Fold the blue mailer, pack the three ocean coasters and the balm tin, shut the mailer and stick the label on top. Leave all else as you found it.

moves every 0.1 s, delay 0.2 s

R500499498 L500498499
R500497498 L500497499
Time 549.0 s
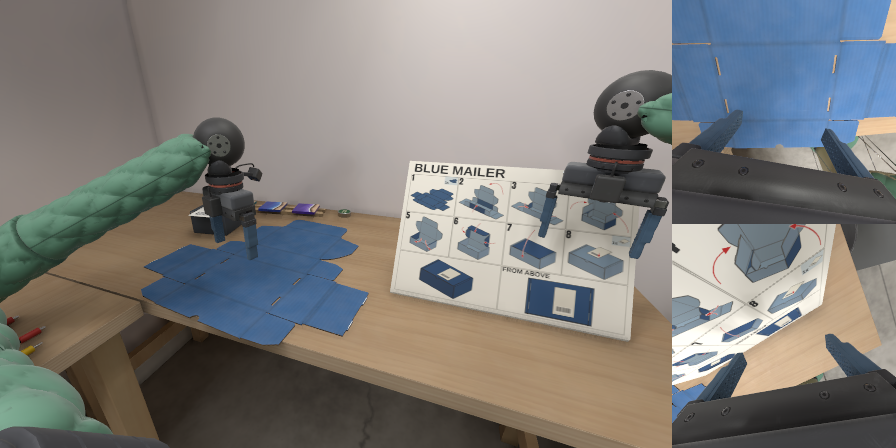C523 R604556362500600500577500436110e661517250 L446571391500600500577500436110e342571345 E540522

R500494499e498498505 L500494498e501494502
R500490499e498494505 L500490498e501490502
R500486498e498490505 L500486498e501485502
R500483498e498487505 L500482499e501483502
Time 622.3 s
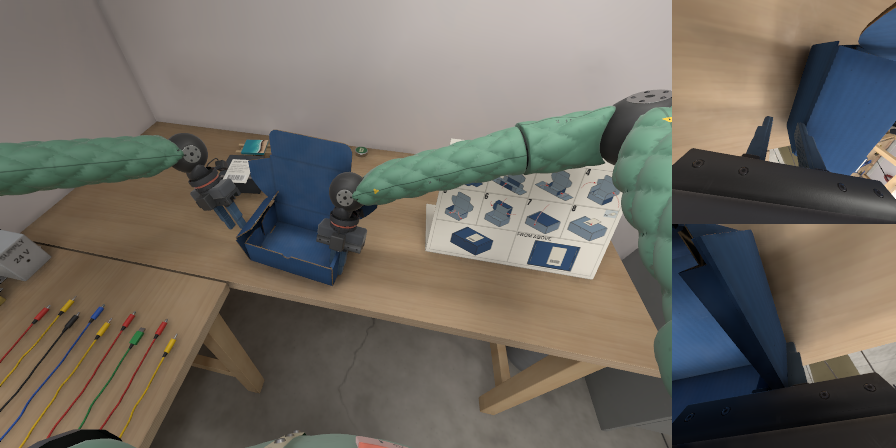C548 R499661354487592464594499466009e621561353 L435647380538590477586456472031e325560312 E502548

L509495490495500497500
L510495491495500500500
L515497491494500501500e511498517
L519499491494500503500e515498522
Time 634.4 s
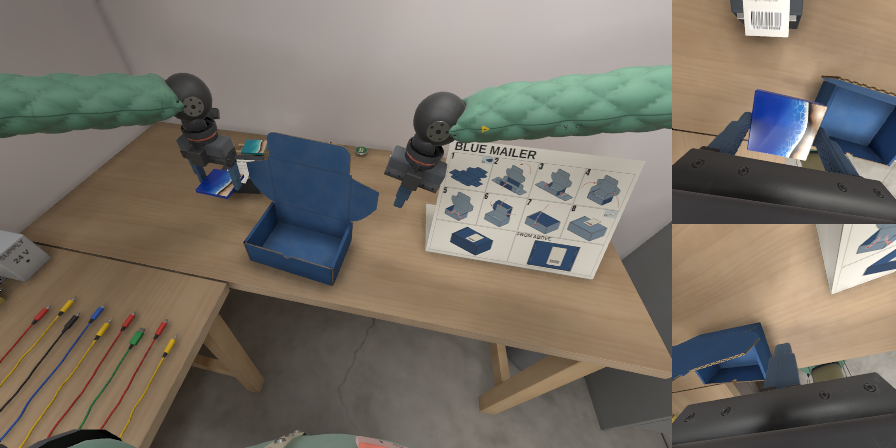C548 R535619372484599505592517465000e657532323 L433623391500600501596500471085e332540320 E502548

L552515480500503500500
L552515480500503499500e533508536
L551516480500503499500e536507536
L543515483
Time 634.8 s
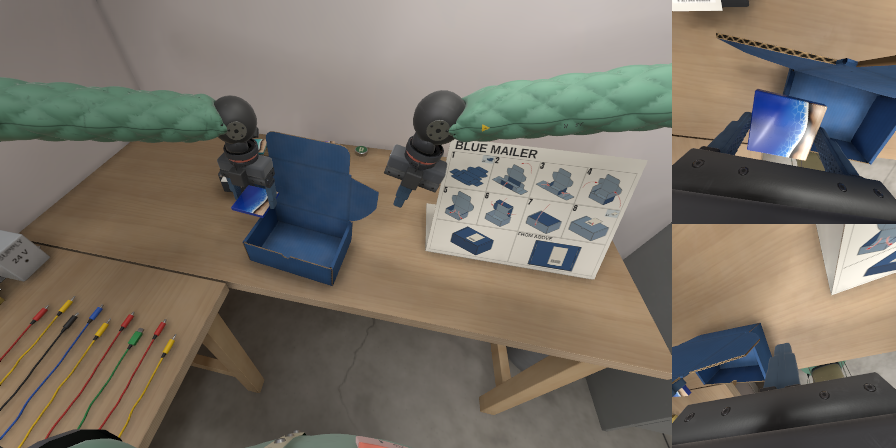C548 R535618372484599505592517465000e657531323 L452629383499600500595501468085e340541330 E502548

L531515488500502500500
L515509494
L505503497
hold
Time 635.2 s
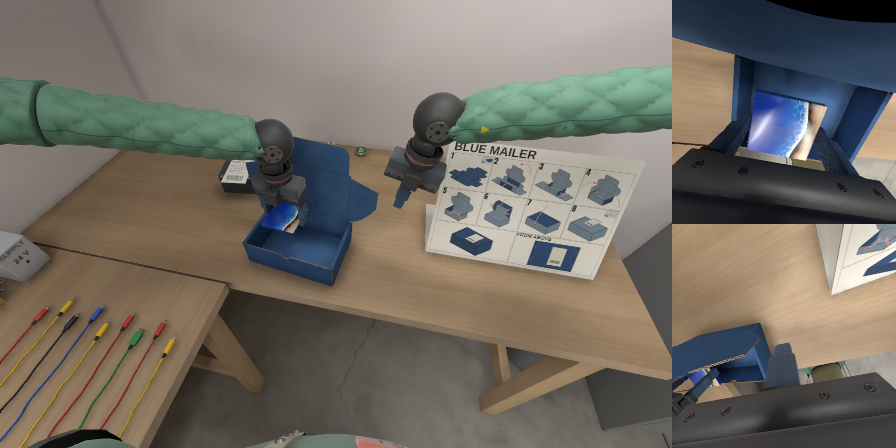C548 R535619372484599505592517465000e656532323 L468636377500600500593500464085e352544342 E502548

hold
L499498499
hold
hold
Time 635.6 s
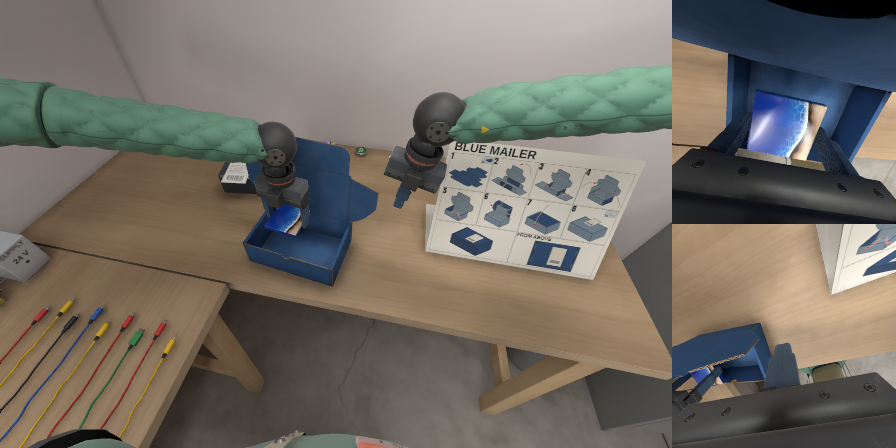C548 R535619372484599505592517465000e657531323 L469637377500600500593500464085e353545343 E502548

L499498499
hold
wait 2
L500514499
L500530499
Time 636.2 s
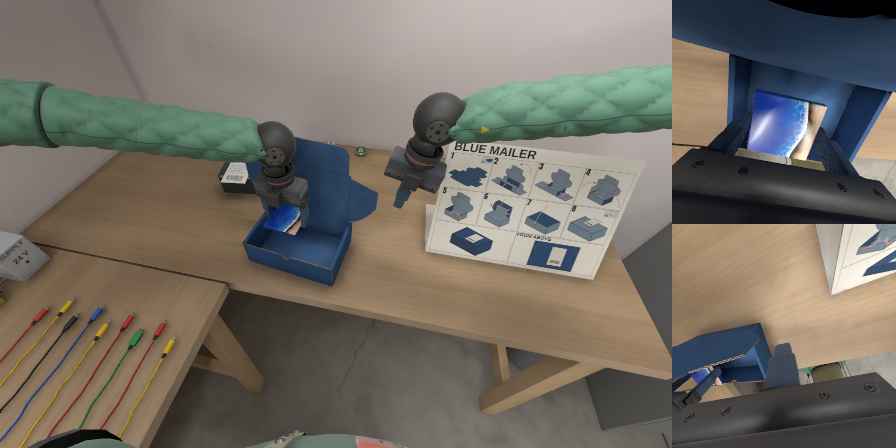C548 R535619372484599505592517465000e657532323 L469637377500600500593500465085e353545342 E502548

L500539499e509520508
L499540499
L499534499
L500528498
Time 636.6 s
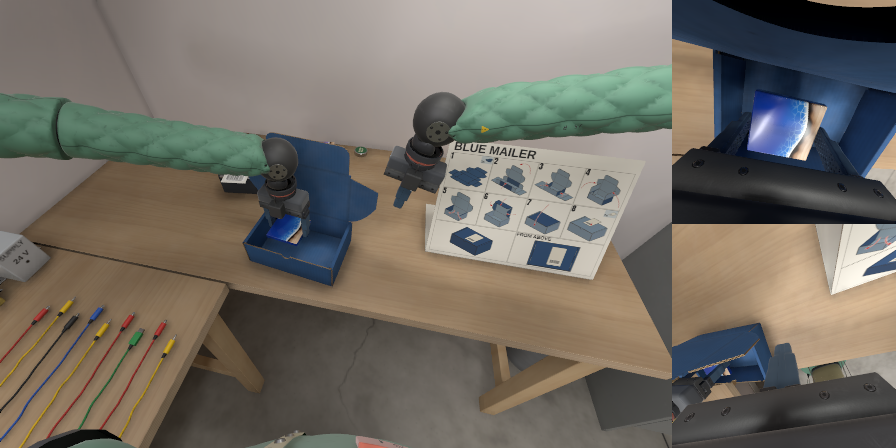C548 R535619372484599505592517465000e657531323 L469650377500600500593500464085e355552344 E502548

L500520499
L500514499500500500515
L500507499
Le504502503
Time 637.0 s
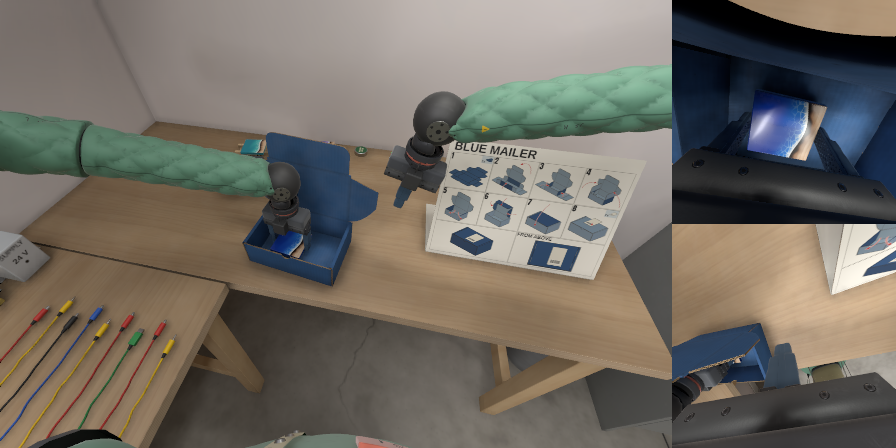C548 R535619372484599505592517465000e657531323 L469661377500600500593500465085e356558345 E502548

hold
hold
hold
L500483499
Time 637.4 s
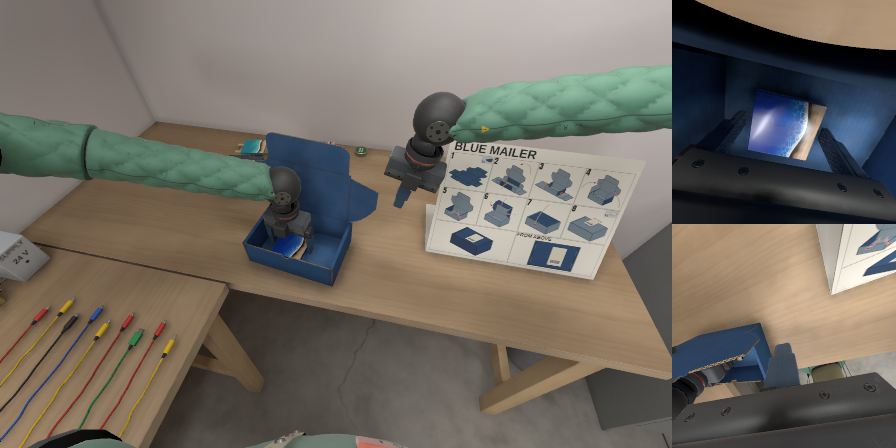C548 R535619372484599505592517465000e657531323 L469664377500600500593500465100e357559346 E502548

L500467499e497484499
L500456499e496479498
L500453498e496479497
L500449499501500500500e495476496
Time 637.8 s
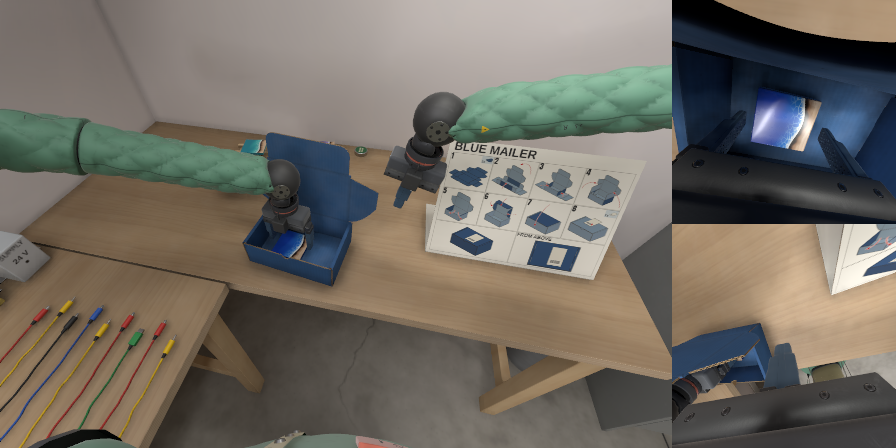C548 R535619372484599505592517465000e657531323 L469657377500600500593500465100e355555345 E502548

L499447500501499500503e497475496
L500441500502498500500
L500439499502497500506
L500439498503497499500e495474492
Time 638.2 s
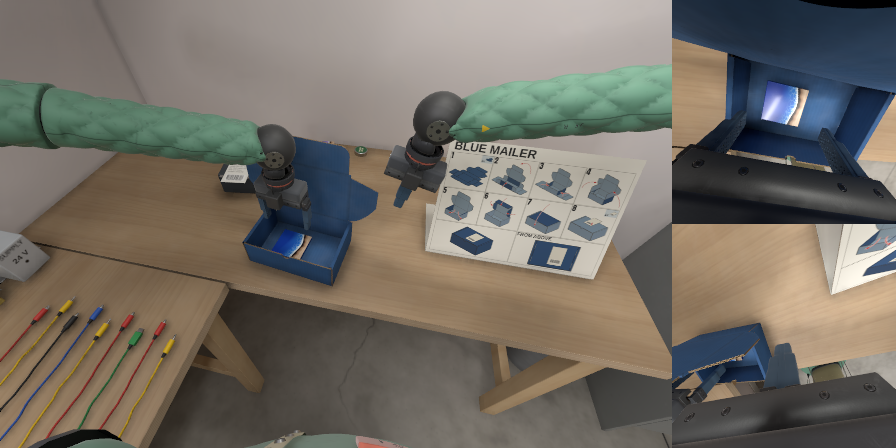C548 R535619372484599505592517465000e657531323 L469632377500600502594500465103e351541341 E502548

L500436501503497499500e496472492
L501439506503497500500e501475496
L503440513503497500504e505476499
L505448525503497499500e511480504
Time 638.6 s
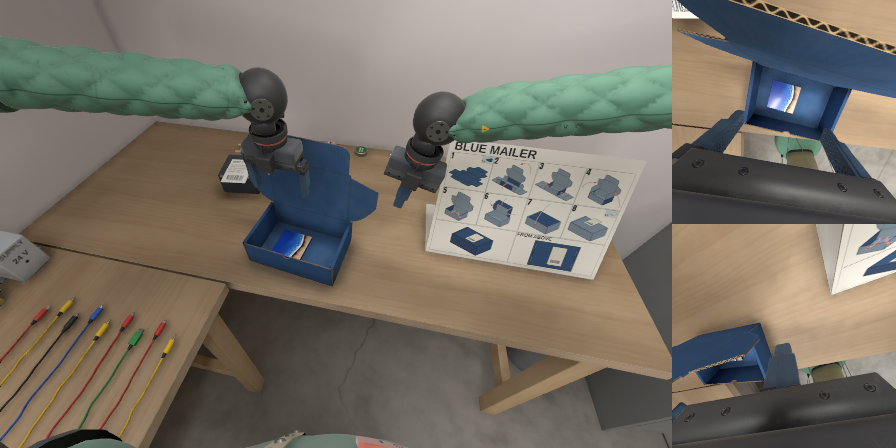C548 R535619372484599505592517465000e657531323 L469608377502600506595500469106e349531337 E502548

L507457539504497499500e516483509
L509473550504497500500
L510489556504497500500
L510505558504497499500e527507523
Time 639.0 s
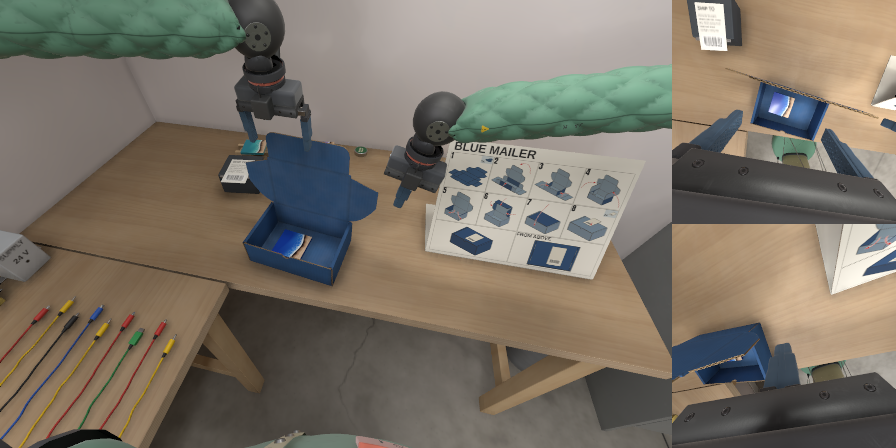C548 R535619372484599505592517465000e657531323 L471586389502599511597501474110e352521338 E502548

L510518557504497499500
L508527552505496499500
L508534550505496499500e528522524
L508537548504497499500e529523523
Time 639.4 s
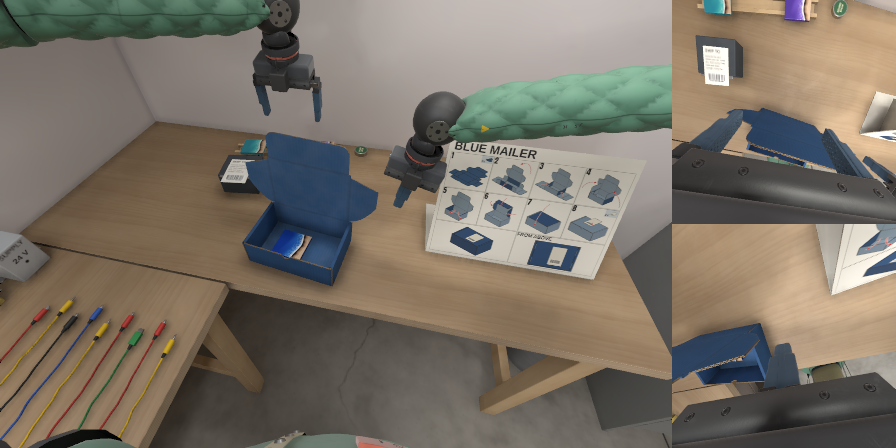C548 R535619372484599505592517465000e657531323 L475586413502599516598501478110e362522345 E502548

L508538548504498499500e532526524
L507538547505497500500e533527523
L507538548505497500500e534529522
L508539548505497499500e536529521
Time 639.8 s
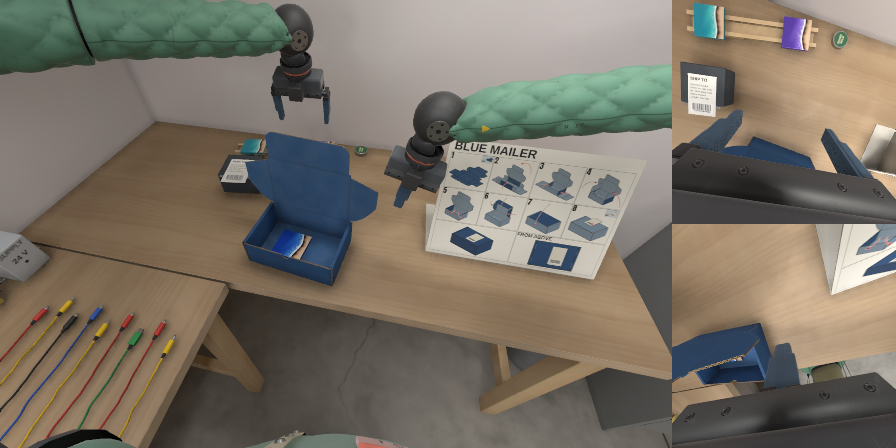C548 R535619372484599505592517465000e657531322 L480604438503598521599501484110e376532356 E502548

L507539548505497499500e538530520
L507539548505497499500e540533519
L507537547504497499500e543536518
L507537546504498499500e548537518
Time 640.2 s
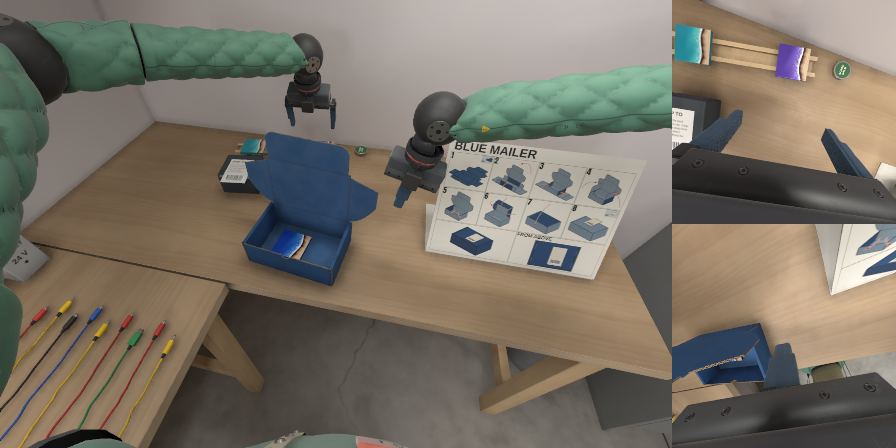C548 R535619371484599505592517465000e656531322 L483618457502596527599501488110e386540361 E502548

Re496505504 L507538545505498499500e551537515
L506531538504497500500
L505523530504498500500
L502516518
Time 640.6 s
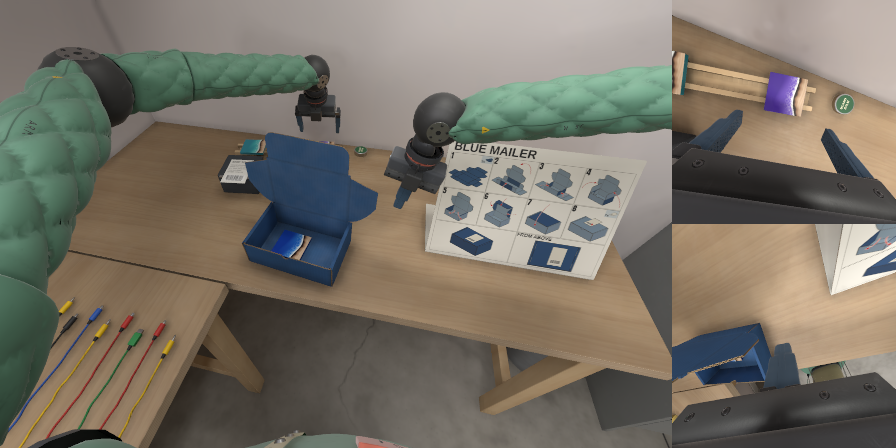C548 R535619371484599505592517465000e656531322 L487635478502595531600500492110e403552367 E502548

L500509510502499500500
L499504504
L499501500
hold
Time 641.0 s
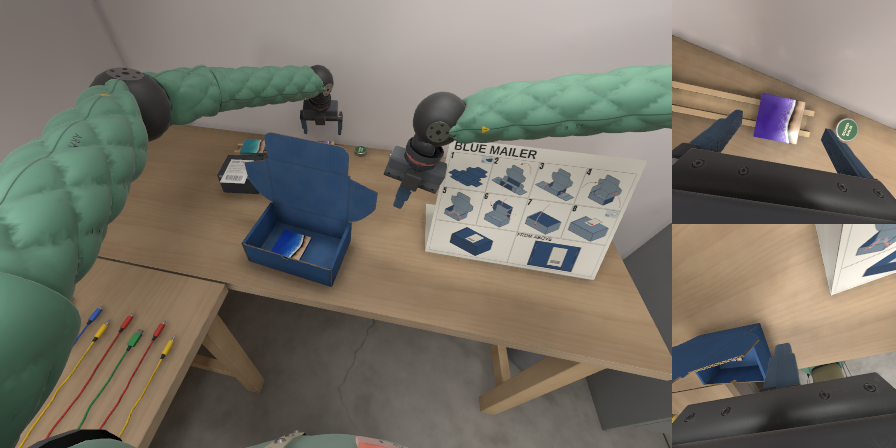C549 R534619371484599505592517465000e656531322 L488643488502594534600500494110e412559369 E502548

hold
L500511499
L499523500500500499500
L499528500e521526501
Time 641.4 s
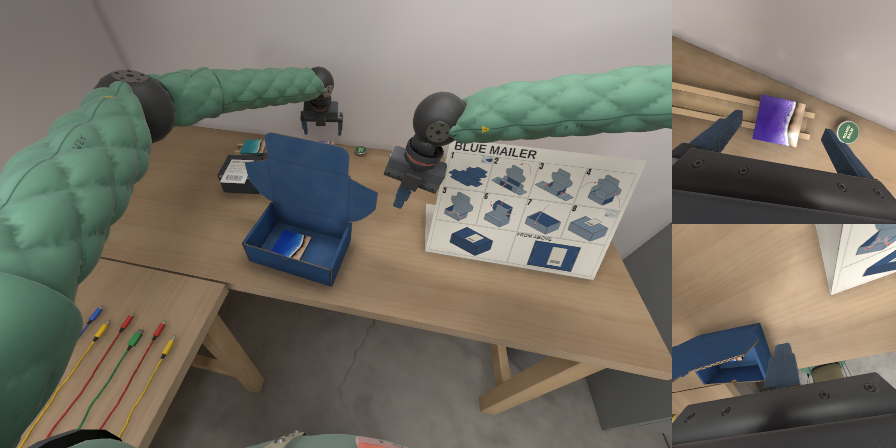C548 R534619371484599505592517465000e656531322 L489644488501594534600500495110e413560370 E502548

L498526500e522521501
L499522498
L499517498501500500460
L499510497500500500460
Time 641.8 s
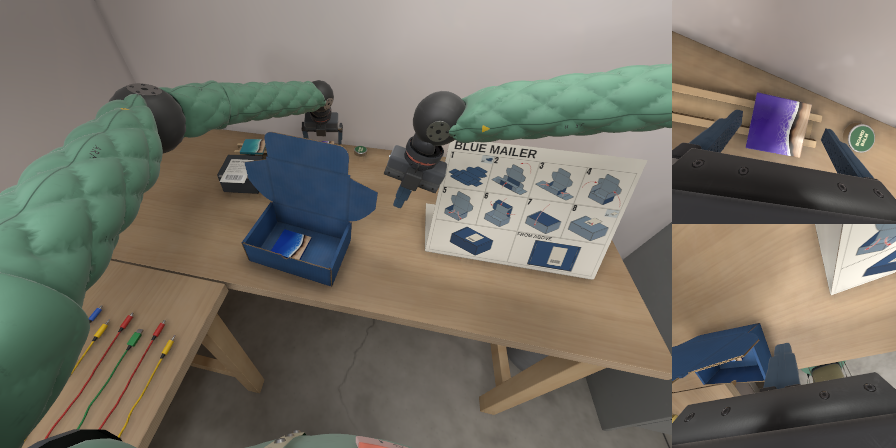C549 R534619371484599505592517465000e656531322 L489656489502594534600500495110e417567369 E502548

L499501498500500500460
L499497499500500500460
L499498499500500500460
L500498499500500500490
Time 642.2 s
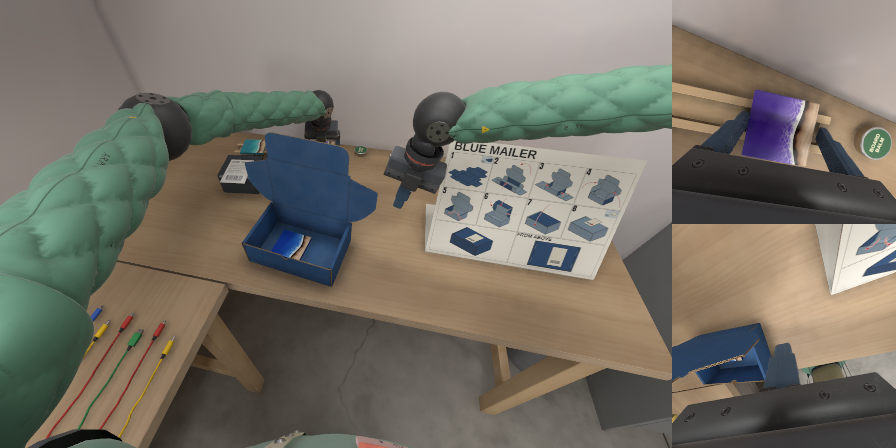C548 R534619371484599505592517465000e656531322 L489660488502594534600500494085e417569369 E502548

L499495498500500500490
L499483498501500500490
L497468497
L492458492
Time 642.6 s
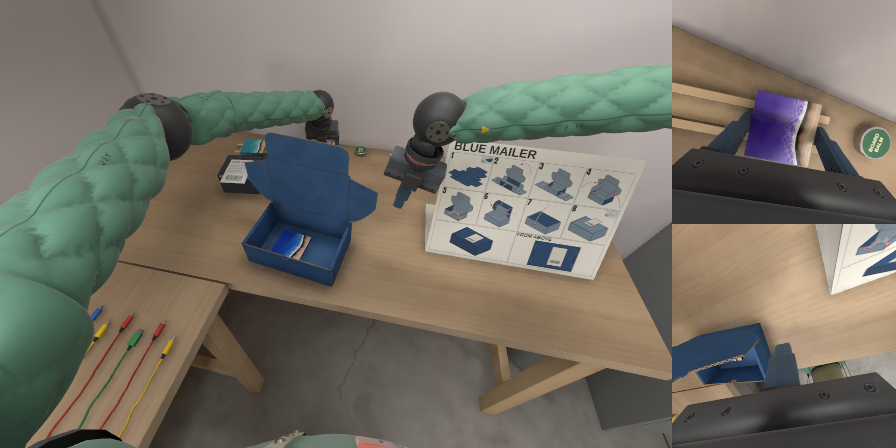C549 R534619371484599505592517465000e656531322 L488659488502594534600500494085e416568369 E502548

L483456485499501500500e482480498
L474458478499502500500e470477494
L467461472500502500500e459480489
L464463468499502499500e456484487
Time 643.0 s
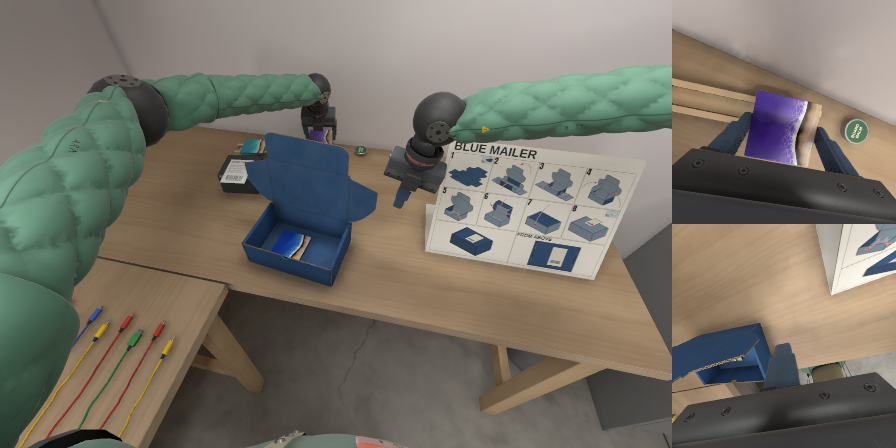C549 R534619371484599505592517465000e656531322 L484643484502594535600500493085e402556367 E502548

L464464467499503500500e458484484
L465464469499503500500e462483483
L464465468499502500500
L463463468499502500500
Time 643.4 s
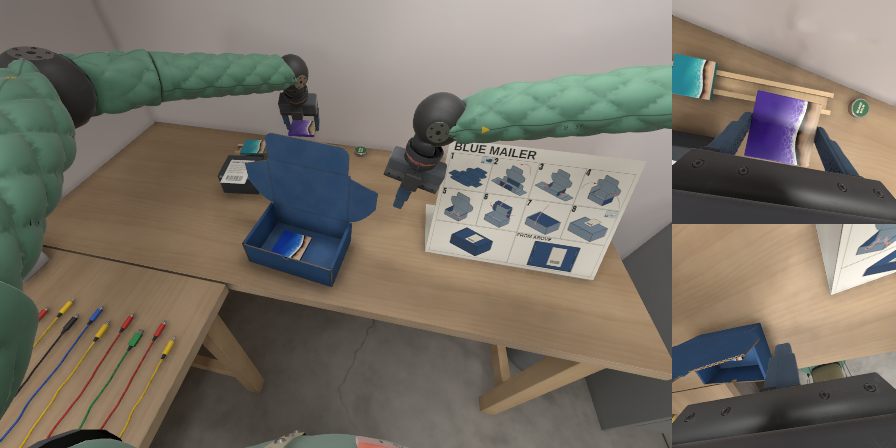C548 R535619371484599505592517465000e657531322 L470627472504594535599500490085e381545359 E502548

L464465468499503500500
L464464468499503500500e466488477
L464464468500502500500e467486475
L465465467500502500500e468490474
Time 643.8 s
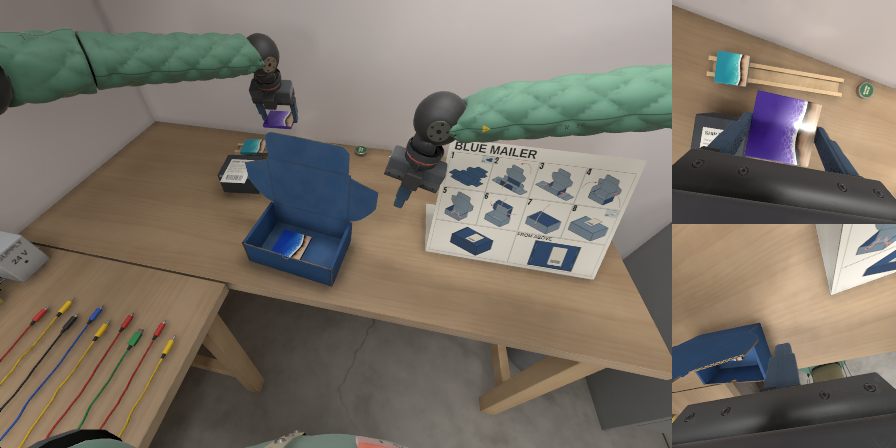C548 R535619371484599505592517465000e657531322 L456613460505594534599500487085e365539351 E502548

L465465465499503500500e468492472
L468468462499503500500e471492472
L471471458499503500500e471494470
L476476451499503500500e471499469
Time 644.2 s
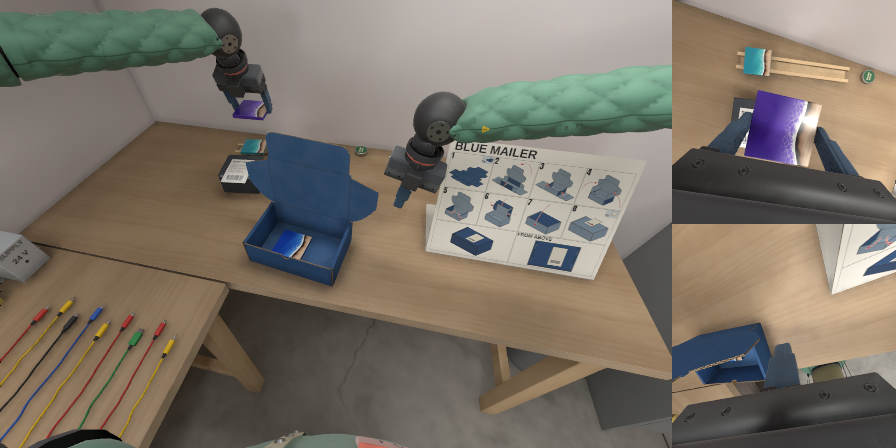C548 R535619371484599505592517465000e657531322 L441599446506594534599500483085e348533337 E502548

L483482447499503500500e474501470
L489488443e475502469
L494494442499502500500e479504472
L499499441499503500500e481506474
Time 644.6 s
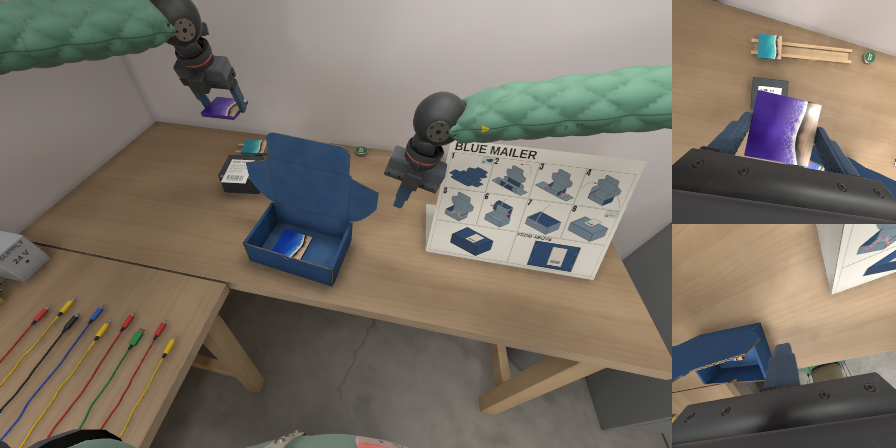C548 R535619372484599505592517465000e657531323 L430589426508594534598500479085e333531320 E502548

L504504441499503500500e484507477
L512513445500503500500e490508485
L520521450500503500500e495509494
L529530462499503500500e504508510
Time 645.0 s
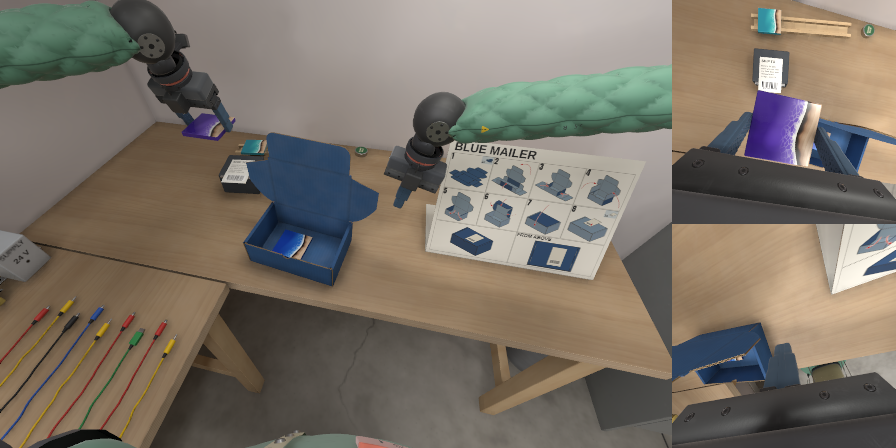C548 R535619372484599505592517465000e657532323 L429588402509594534597500475085e323533307 E502548

L534537473499503500500e514509524
L538540483499503500500e518511532
L540543488500503500500e524512538
L539541490500503500500e525512538
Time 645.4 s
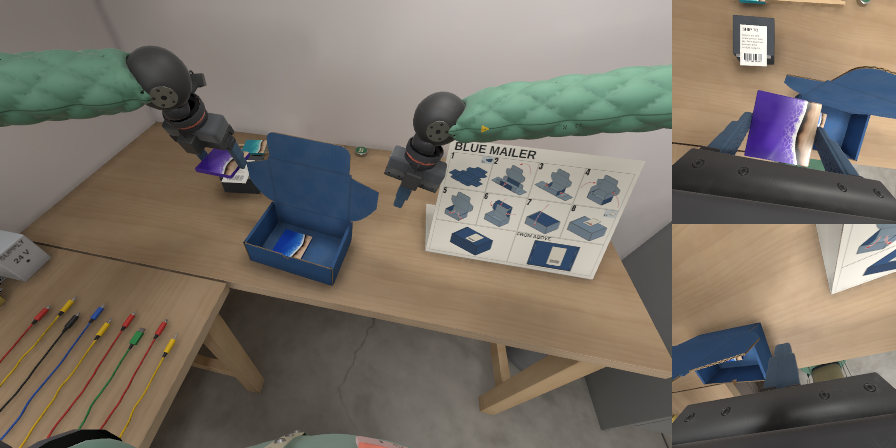C548 R535619373484599505592517465000e657532324 L442603385510594533596500471085e326537312 E502548

L539541489500503500500e528515539
L539540489500503500500e530518539
L537538491e530519537
L528534493500502499500e526520528
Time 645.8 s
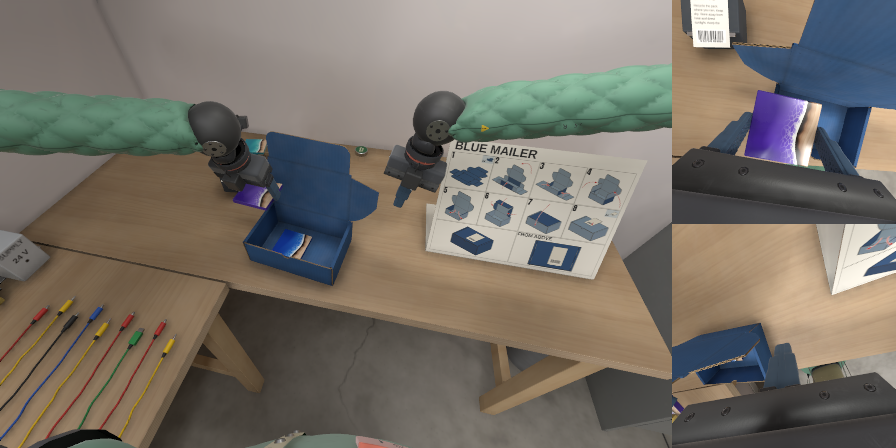C548 R535618372484599505592517465000e657531323 L458622380511594532594500467085e337543327 E502548

L519527494e519518519
L509514496e509510510
L503501498501500500500
hold
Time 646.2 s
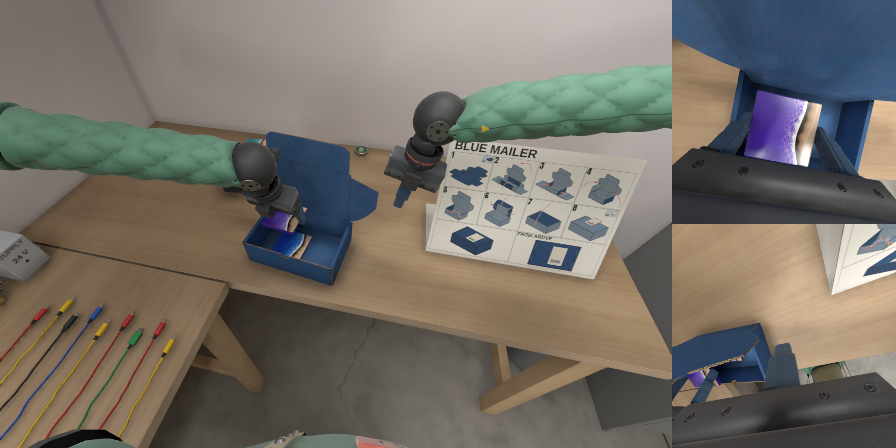C548 R535619372484599505592517465000e657531323 L469635378513594531593499465085e343548334 E502548

hold
L500512500
L500526500
L500535499
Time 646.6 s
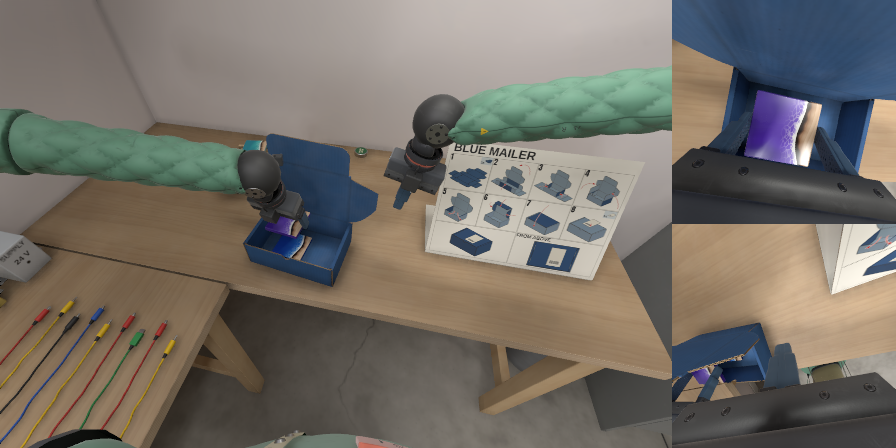C548 R535620372484599505592517465000e657532323 L470638378513594532593500464085e345551336 E502548

L499535499e507519506
L500531498e507517506
L500522498e506513505
L500516498
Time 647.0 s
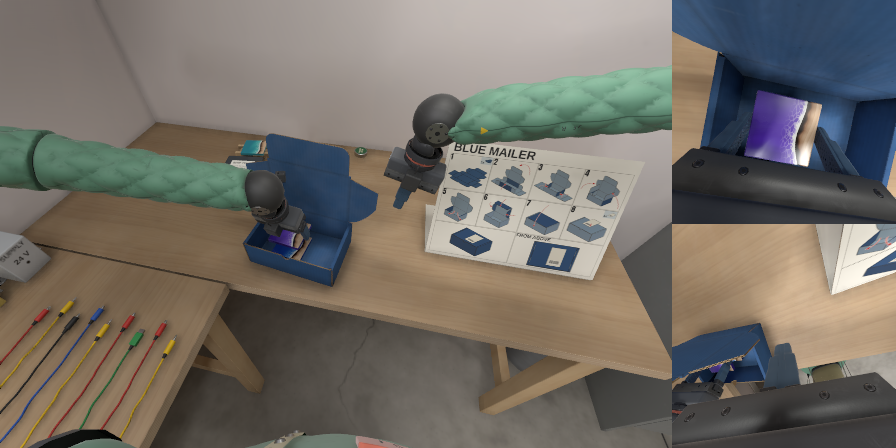C548 R535620372484599505592517465000e657532323 L469652378512594532594500465085e346558337 E502548

L500511499500500500515
L500506499
hold
hold
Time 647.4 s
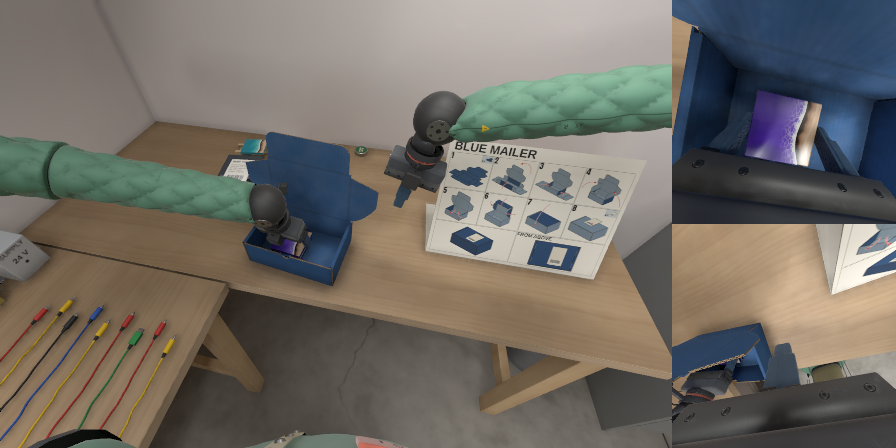C548 R535619372484599505592517465000e657531323 L469659378513594532593500465085e347561338 E502548

hold
hold
L500483499
L500466499
L500456499e498476499
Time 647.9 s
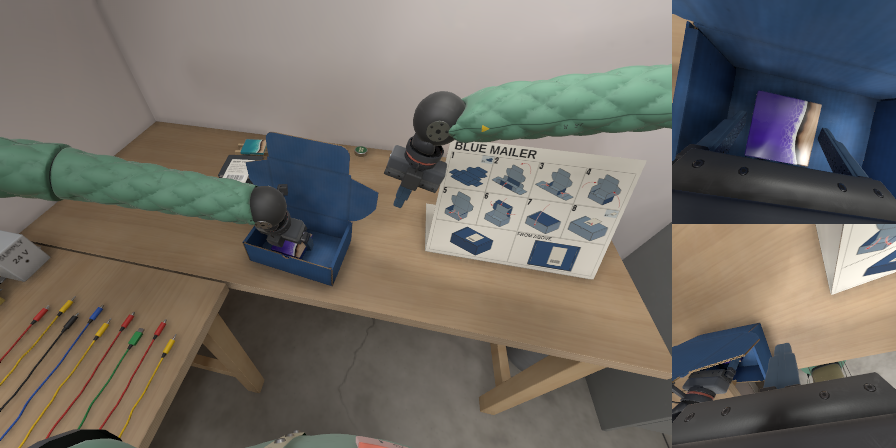C548 R535619372484599505592517465000e657531323 L469660378513594532593500465100e347562338 E502548

L496455500500500500503e495474497
Re496503504 L480462506500499500500e484479485
L461475512500498500504e473487472
L448487517500497500500e468494465
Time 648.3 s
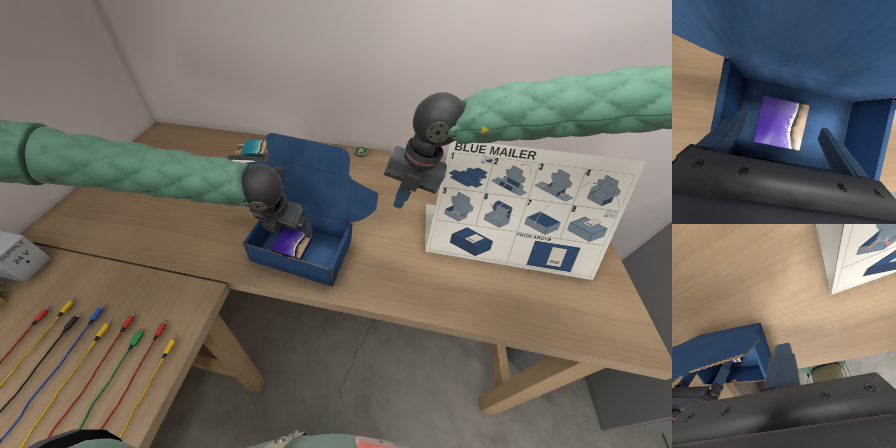C548 R535619372484599505592517465000e657532323 L468641378513594532593500464100e341551333 E502548

L441496519500496500503e471500464
L441500520500496500500e473501465
L442499522500496500500e477499468
L444498526500496501500
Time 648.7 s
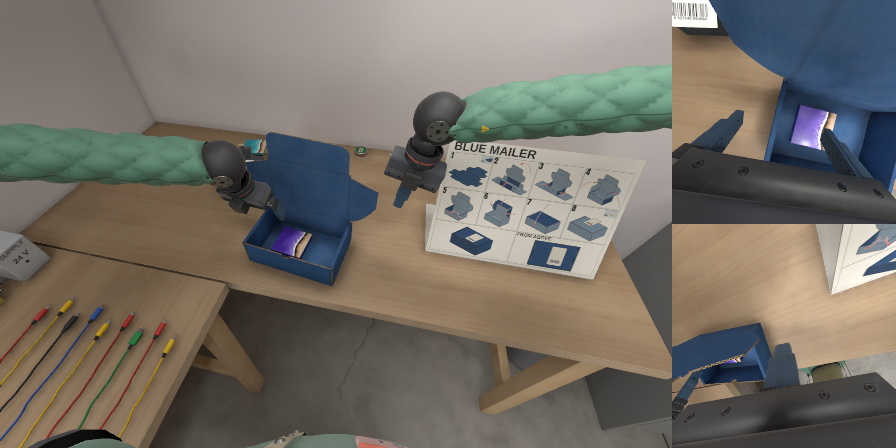C548 R535619372484599505592517465000e657531323 L445637386511594533595499469107e328549316 E502548

L451496532500496501503
L463494542500496500500
L476492552501496500500e512495519
L489494559501495501500
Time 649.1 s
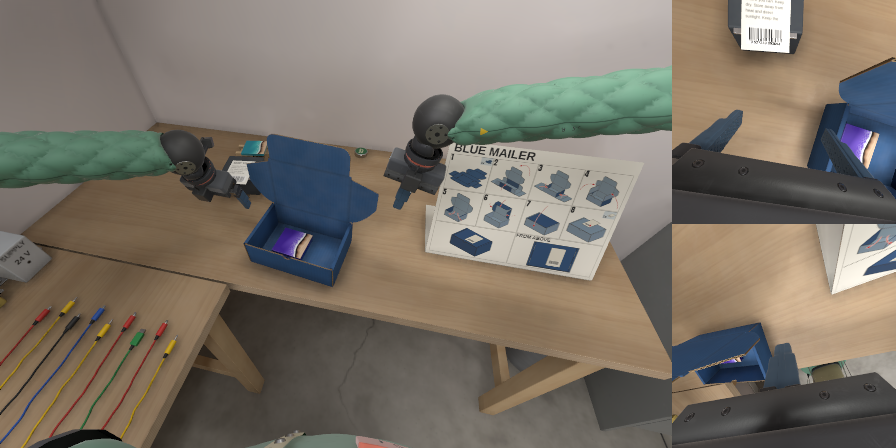C548 R535620372484599505592517465000e657532324 L422637400509594533597499475110e322550307 E502548

L498497561500496501500
L503501560500496500500e532502543
L505502560501496500500e536502545
L507503560501496501500e538506544
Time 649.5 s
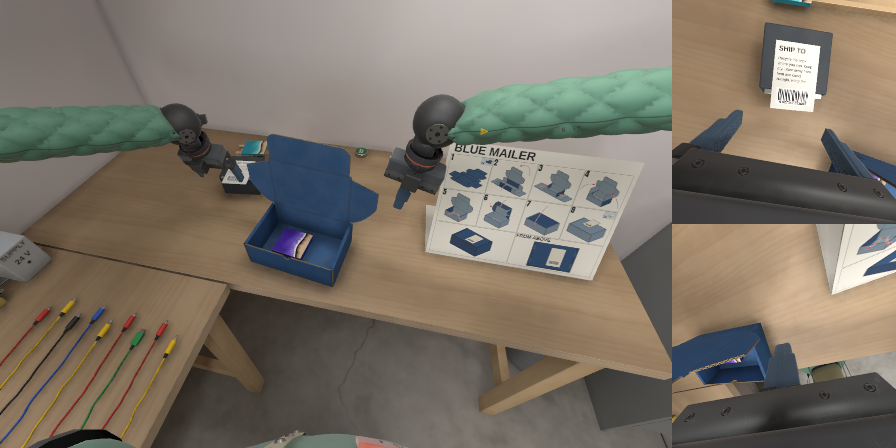C548 R535620372484599505592517465000e657532323 L417636426507594533598499481110e332548321 E502548

L508504560501496501500e542508545
L508508560501496500500e546513546
L508506560501496500500e549514544
L508507559501496501500e553516543
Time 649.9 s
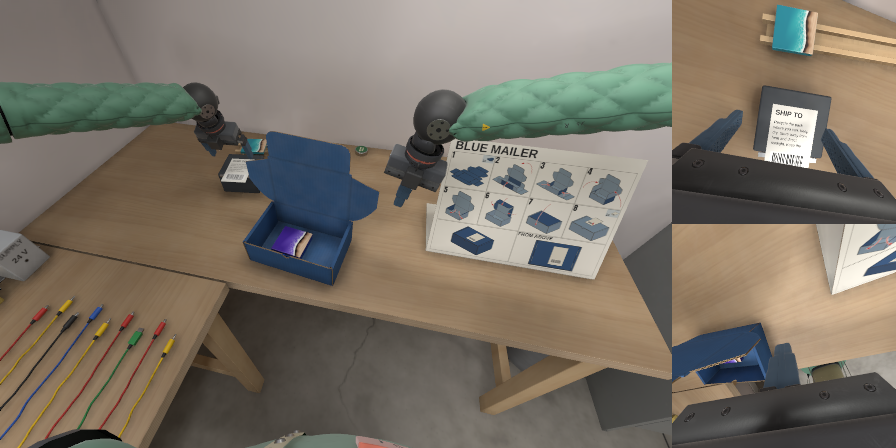C548 R535619372484599505592517465000e657531323 L420638453505594533599499487110e347549337 E502548

L509506558501497501500e556521541
L508504553501497500500e556520537
L507504545501497500500e555521533
L505503533e547520526
